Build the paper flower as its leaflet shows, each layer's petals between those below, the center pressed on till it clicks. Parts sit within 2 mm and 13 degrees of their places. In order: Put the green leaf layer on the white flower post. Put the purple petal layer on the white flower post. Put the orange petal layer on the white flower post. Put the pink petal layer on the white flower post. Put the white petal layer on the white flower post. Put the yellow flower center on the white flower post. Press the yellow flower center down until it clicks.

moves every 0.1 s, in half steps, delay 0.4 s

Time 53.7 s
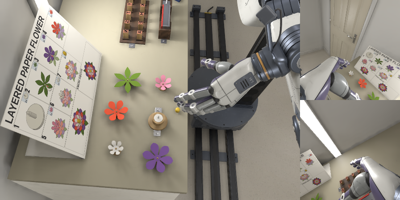C563 R512650458459561432427522564096t515488623i521606624m504606625r487607622l472604602e543622555 L530629329440567545554492584096t515512623i521394624m504394625r487393622l472396602e618664315

hold
Lm500502500
Li498500500m500519499r500511501l500502501
Li496500500m500544485r500542494l502524507
Li495500500m502554462r502563467l506554496
Lm502539457r503549448l507560468
Li498500500m502516471r502521458l505536455
Ll501510466
Lm500501494l500499485
Lm500500495r500500498
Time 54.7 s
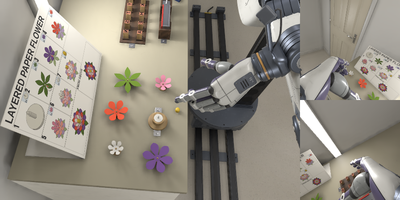C563 R512650458459561432427522564096t515488623i521606624m504606625r487607622l472604602e543622555 L530629329440567545554492584079t515512623i517394624m504441608r488440612l474426609e618664315

Lr500500498l500499497
L496502505503502500500r500500498
L495504513507504500500r500500498
L489508523513508501500l501500500
L486510532518512502500r500499499
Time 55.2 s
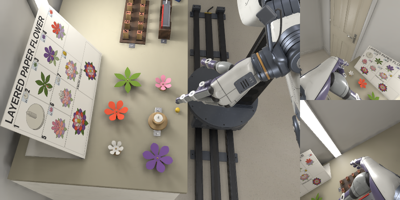C563 R512650458459561432427522564096t515488623i521606624m504606625r487607622l472604602e543622555 L530629329440567545554492584072t515512623i515394624m506457576r490461570l478461561e618664315

L483512542524516503500r500499499
L484510550530518501500
L483510562537520500500
L483508569543522499500
L485506575550524498500
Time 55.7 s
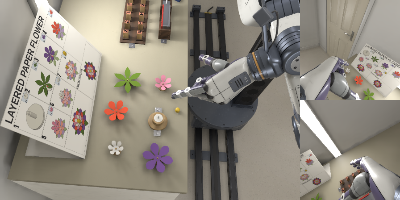C563 R512650458459561432427522564096t515488623i521606624m504606625r487607622l472604602e543622555 L529630334442563553558486580072t515512623i515394624m506456574r490460567l479461560e617665315

L487500578558526495500
L491494580564526493500
L494486581572526490500
L498478580580528485500
L500468572586528480500e483528510
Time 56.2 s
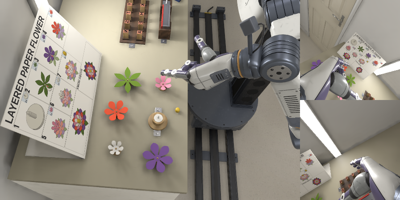C563 R512650458459561432427522564096t515488623i521606624m504606625r487607622l472604602e543622555 L525631350454541579570462560072t515512623i515394624m506456574r490460566l479461560e616667315

L497460558592526474500
L494454546596526466500
L488452531600528458500
L479454515602528454500
L467460499605528447500
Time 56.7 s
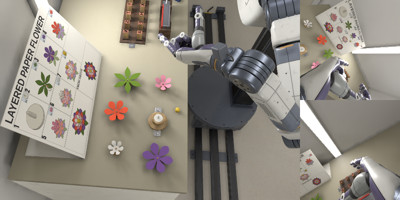C563 R512650458459561432427522564096t515488623i521606624m504606625r487607622l472604602e543622555 L524625371476487596573432509072t515512623i515394624m506456574r490460566l479461560e614672317

L453468487606528439500e479526512
L439482477604530433500e478522511
L424500473605532427500e475522513
L413522474602534422500e469526515
L402546484598534417500e467524516
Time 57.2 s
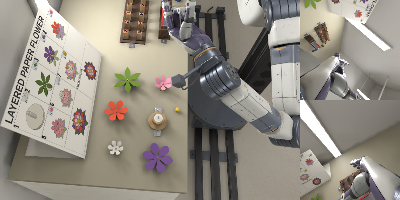C563 R512650458459561432427522564096t515488623i521606624m504606625r487607622l472604602e543622555 L520611376477423560541436434072t515512623i515394624m506456574r490460566l479461560e609679320

L397570497592534412500e464522516
L397590514587532408500e463518514
L400610532581530403500
L411622547567526401500
L427620550550522405500e456498507
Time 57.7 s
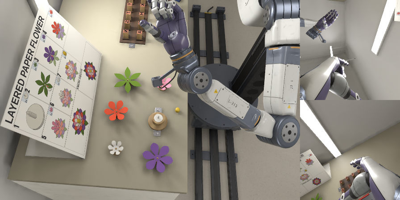C563 R512650458459561432427522564096t515488623i521606624m504606625r487607622l472604602e543622555 L499613368432426499496505400072t515512623i515394624m506456574r490460566l479461560e602685323

L449610546532514413500
L467600540516510422500e461488501
L481586528504506430500e463486500
L493572517496504439500e466482497
L503562508491502443500e468480496
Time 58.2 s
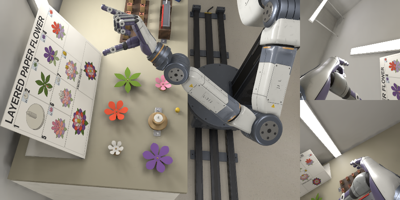C563 R512650458459561432427522564096t515488623i521606624m504606625r487607622l472604602e543622555 L475642375400502494506566425072t515512623i515394624m506456574r490460566l479461560e592688326

L512554503487502448500e470480497
L519546499486502453500e472480498
L523542498486502456500e474480499
L527536493485502459500e476482497
L529530492485504462500e479482498
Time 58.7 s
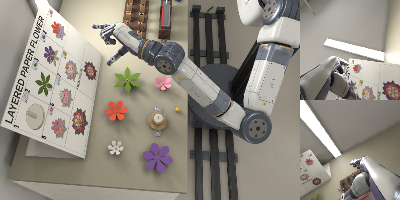C563 R512650458459561432427522564096t515488623i521606624m504606625r487607622l472604602e543622555 L471665382418557499540556427072t515512623i515394624m506456574r490460566l479461560e583685326

L530524491486504466500e479482498
L531518492487504468500e482484498
L533516491489504471500e484488499
L529512492490504475500e487488499
L526510491490504480500e490490500
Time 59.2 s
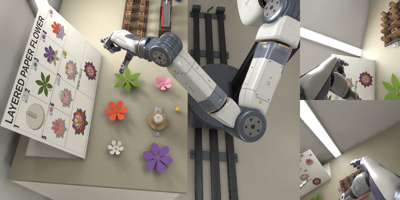C563 R512650458459561432427522564096t515488623i521606624m504606625r487607622l472604602e543622555 L478676381444583492554529421072t515512623i515394624m506456574r490460566l479461560e577681326

L521506492493502483500e490490500
L517504493493502487500e493494500
L511502495495502489500
L508500497
hold
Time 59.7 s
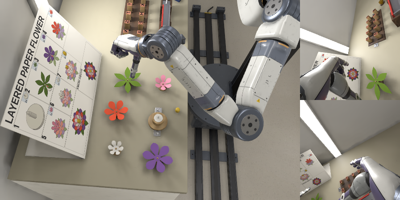C563 R512650458459561432427522564096t515488623i521606624m504606625r487607622l472604602e543622555 L486680379464592485556508417072t515512623i515394624m506456574r490460566l479461560e574677325

hold
hold
Le496508505
Le491526519
Le484542533
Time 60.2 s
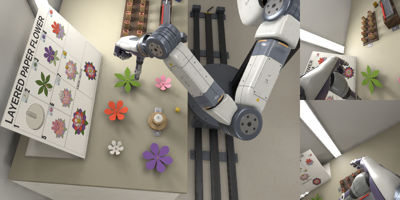C563 R512650458459561432427522564096t515488623i521606624m504606625r487607622l472604602e543622555 L489681378471594483555501416072t515512623i515394624m506456574r490460566l479461560e573676325

Le482548540
Le484538533
hold
hold
hold
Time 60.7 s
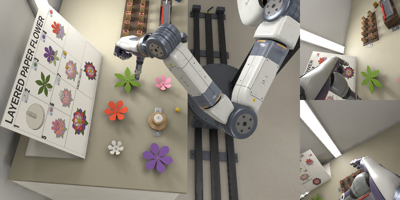C563 R512650458459561432427522564096t515488623i521606624m504606625r487607622l472604602e543622555 L489681377471594483555502417072t515512623i515394624m506456574r490460566l479461560e571680328

L500512500t500491502i500509502
L500524503t500488502i500511502
L498540504t500487501i500514501
L498550504t500490500i500511500
L498564504499500498500t500497500i500499500
L500568503t500490500i500510500m500500499r500500498l500500499
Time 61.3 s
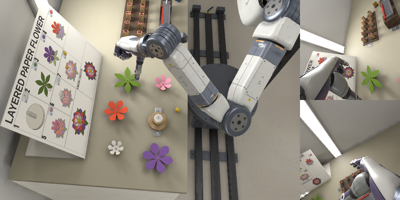C563 R512650458459561432427522564096t515488623i521606624m504606625r487607622l472604602e543622555 L489682377471594483555502417068t515510624i515397625m506456574r490460566l479461560e570685332

L500566503t500497500i500503500m501500500r500500499l500501500e527528510
L501560502t500499499i500501499m500500501l500500501e527526510
L500548500t500491499i500508499m500500499l500500499e521520509
L500538500t501476497i502524497m500500497r500500497l500500498
L500526500t500502500i500498500m500500501r500500501l501500500
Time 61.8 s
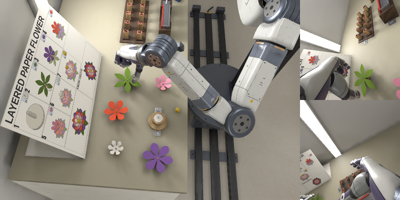C563 R512650458459561432427522564096t515488623i521606624m504606625r487607622l472604602e543622555 L489695378472594482555501416045t515495625i515411626m506456574r490460566l479461559e575690333

L500520500m500500502l500500501
Lt500517501i499482501r500500502
Lt500511500i499491500
Lt500503500i500498500
Lt500499500i500501500
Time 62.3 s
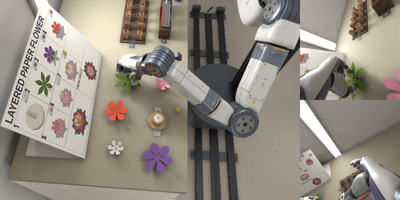C563 R512650458459561432427522564096t515488623i521606624m504606625r487607622l472604602e543622555 L489706379471594482555501416019t515477623i516430624m506457573r490460564l479461558e580695335

Li500502500
hold
L500500500t500496500i500504500
L501500502i500504500
L504498502t500496500i500504500
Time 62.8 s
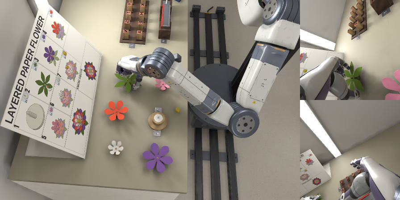C563 R512650458459561432427522564096t515488623i521606624m504606625r487607622l472604602e543622555 L489707378472594482555501416045t515494624i515412625m506456575r490460566l478461560e581695335

Lt499500500i500501500
Li500501500m500500499r500500499l501500499
Lt501500500m500500498
Lt501499500
Lr500500499
hold
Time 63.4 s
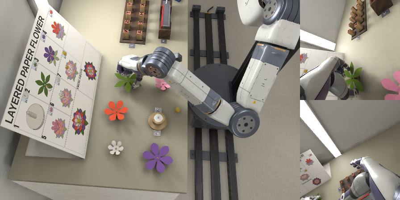C563 R512650458459561432427522564096t515488623i521606624m504606625r487607622l472604602e543622555 L489707379471594482555501417038t514490624i515417626m506456575r490460566l478461559e581695335

hold
L500498500
L500496500
L500492500
L500488500
L500476500t500499500i500501500
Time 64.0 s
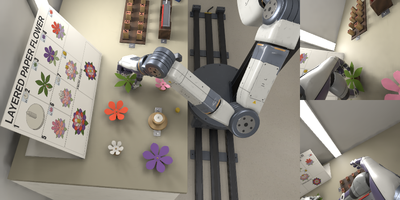C563 R512650458459561432427522564096t515488623i521606624m504606625r487607622l472604602e543622555 L489707379471594482555501416038t515490624i515417625m506456573r490460565l479461559e581695335

L502466499i500501500
L509452489500502500500t500498500i500501500m500500502r500500501l500500501
L520448473t500499500i500501500m500500501
L536456447500504500500t500501500m500500501
L552474426500508500500t500499500i500502500e562480463
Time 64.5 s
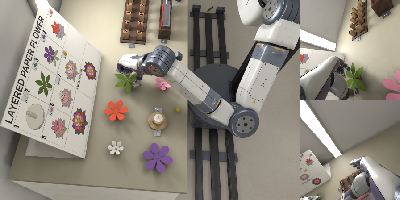C563 R512650458459561432427522564096t515488623i521606624m504606625r487607622l472604602e543622555 L489705379472594482555501417037t515489624i515418626m506456573r490460565l479461559e580694335

L564488410500510500500t501500500i500501500e582488466
L566496406500510500500t500499500i500501500m500500499e584498479
L564500410499508498500t500499500i500499500m500500501e576504490
L554502424499508498500m500500501
L530502456
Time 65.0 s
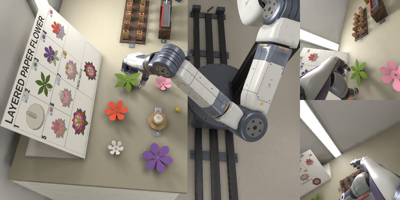C563 R512650458459561432427522564096t515488623i521606624m504606625r487607622l472604602e543622555 L496694370471594483552501415036t515489624i515419626m506456574r490460566l479461559e585689328

L510502483
hold
hold
L496494505500500500500t500507500i500493500
L493488510
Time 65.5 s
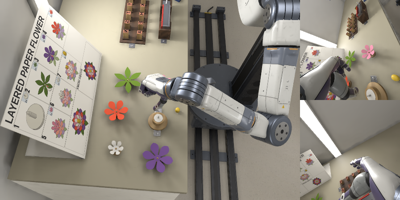C563 R512650458459561432427522564096t515488623i521606624m504606625r487607622l472604602e543622555 L509694351469594485546501411034t515488624i515419626m506456575r490460566l479461559e601690326

L481486526
L470492541500496500500i500498500
L457496560500492500500
L449498573501490502500
L445498578501490502500
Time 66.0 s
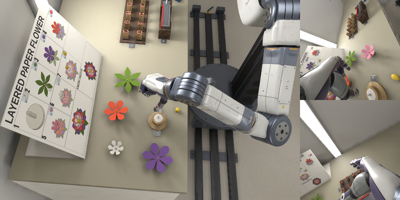C563 R512650458459561432427522564096t515488623i521606624m504606625r487607622l472604602e543622555 L509693352469594485546501411042t515492625i515414626m506456575r490460566l479461559e600689326

L447500577501490502500
L451506569501492502500e433514530
L459514559503492500500
L471524543502494499500
L483530524500496500500
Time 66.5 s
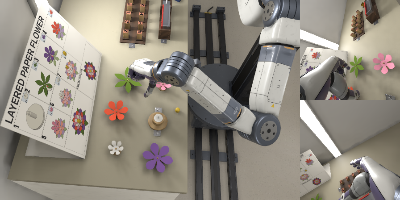C563 R512650458459561432427522564096t515488623i521606624m504606625r487607622l472604602e543622555 L499691366471594483551500414045t515495624i515412626m506456575r490460566l479461559e588685325

L493528510
L498522501
L500512500
hold
hold
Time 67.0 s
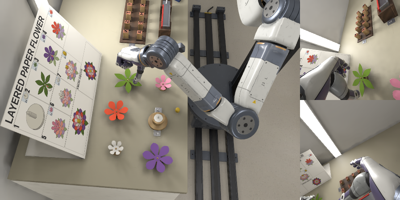C563 R512650458459561432427522564096t515488623i521606624m504606625r487607622l472604602e543622555 L490696379472594482557501418045t515495624i515412626m506456575r490460566l479461559e576689331

hold
L500508500t500497500i500502500m500500499
L500516500t500488500i501511500m500500497r500499498l500500499
L500526500t500496500i500504500m500500499r500499500l501500500
L499530498t500502500i500498500m500500501r500500501l500500501
L500532500l500500501
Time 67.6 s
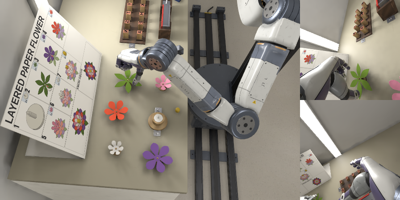C563 R512650458459561432427522564096t515488623i521606624m504606625r487607622l472604602e543622555 L489698379472594482557501418045t515495624i515412626m506456575r490460566l479461559e577690332

L500528500
L500520500501500502500
L500512500
L500506500
hold
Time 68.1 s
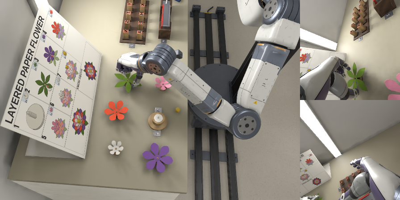C563 R512650458459561432427522564096t515488623i521606624m504606625r487607622l472604602e543622555 L489704379472594482557501418041t515491625i515415626m506456574r490460566l479461560e580692332

hold
hold
Lt500495500i500504500
hold
hold
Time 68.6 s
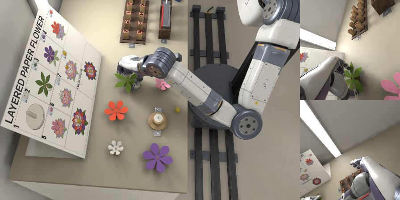C563 R512650458459561432427522564096t515488623i521606624m504606625r487607622l472604602e543622555 L489707379471594482557502418042t515492625i515414626m506456574r490460566l479461560e582693333

Lt501500500i500501500m500500499l500500499
Lr500500499
Lt500499500m500500498r500500498l500500498
hold
hold
Lm500500499
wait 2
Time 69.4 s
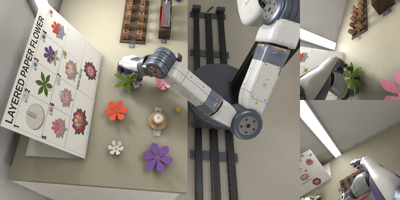C563 R512650458459561432427522564096t515488623i521606624m504606625r487607622l472604602e543622555 L489708379471594482557502418038t515489625i515417626m506456573r490460564l478461558e582693333

Li500501500
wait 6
L500498500
L500496500
L500492500
L500486500
L500476500
L502466499t500499500i500501500
L509454489t500499500
L519446474500502500500t500496500i500504500m500500503r500500502l501500502e502476482
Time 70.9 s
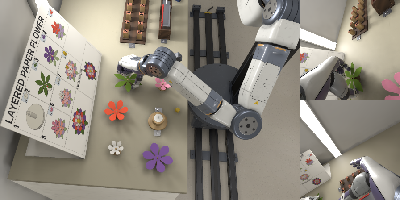C563 R512650458459561432427522564096t515488623i521606624m504606625r487607622l472604602e543622555 L489707379471594482557502418037t515489625i515417626m506456572r490460564l478461558e581693333

L536454447500506500500t500499500i500501500e532474470
L552472426500510500500t500499500i500502500m500500501r500500501l500500501e564474462
L564490410499510498500t500498500i500502500m500500501e585480464
L555496422500508500500t500499500m500500499
L530500456m500500501
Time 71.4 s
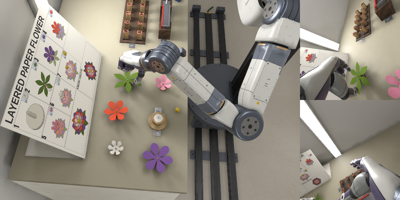C563 R512650458459561432427522564096t515488623i521606624m504606625r487607622l472604602e543622555 L492696376471594482556502417033t515486625i515420626m506456573r490460565l479461559e580689330

Lt500499500
L498502501
L498502501499500498500
Lm500500499
hold
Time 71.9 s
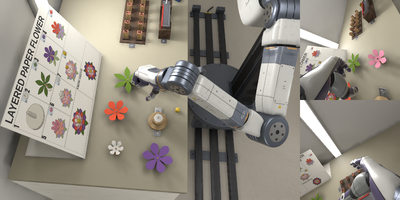C563 R512650458459561432427522564096t515488623i521606624m504606625r487607622l472604602e543622555 L503694360469594484550502414031t515485625i515422626m506456574r490460566l478461559e596686324

L498498501t500508500i500492500
L496492505t500510500i500490500
L491488511
L483488527500498500500
L469490542500494500500
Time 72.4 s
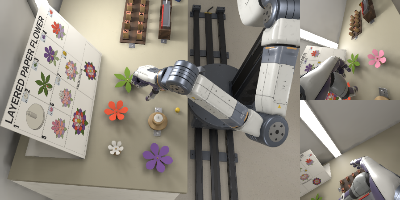C563 R512650458459561432427522564096t515488623i521606624m504606625r487607622l472604602e543622555 L503694360470594484550501414030t515485625i515422626m506456574r490460566l478461559e595686324

L459494559500492500500t500501500
L454500563500490500500
L457508560500490500500
L464516550500492500500
L475524537500494500500
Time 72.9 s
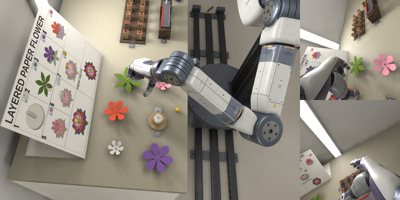C563 R512650458459561432427522564096t515488623i521606624m504606625r487607622l472604602e543622555 L498692366470594483553501415045t515494625i515412626m506456574r490460566l478461559e590684324

L486530522501494502500
L494526509
L500520503
L500508500500500500500
L500504500
